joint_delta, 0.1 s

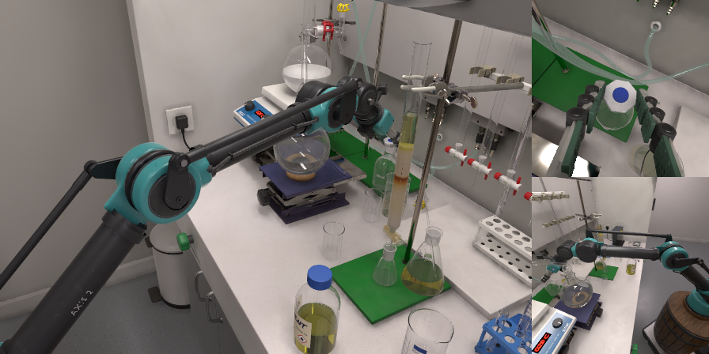R joints -59 52 86 2 44 -3, 734 846 163, 35 63 -69, 88 -48 0, 42. Camera 752 -253 696, -27 81 -53, 95 32 -1

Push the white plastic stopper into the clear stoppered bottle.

R507504503541504443490
